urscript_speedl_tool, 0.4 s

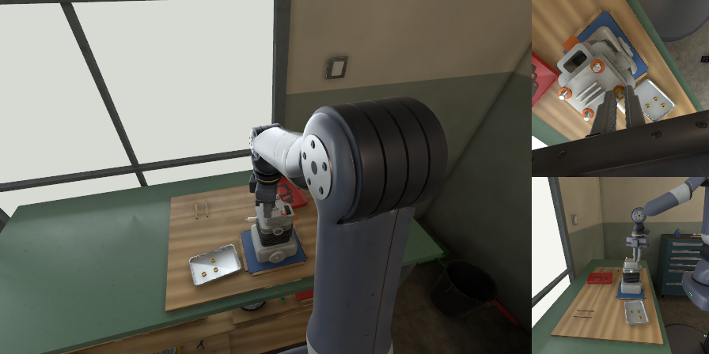R 6 520 460, 1 100 -1, -13 -1 -99, 13. Base. Camera 757, 0 65 76, 100 0 0

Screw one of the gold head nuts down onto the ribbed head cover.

speedl(in_tool([0.001, 0.000, 0.001, 0.00, 0.00, 2.25]), a=5)
rq_move(255)
set_base([0.000, 0.000, 0.000])
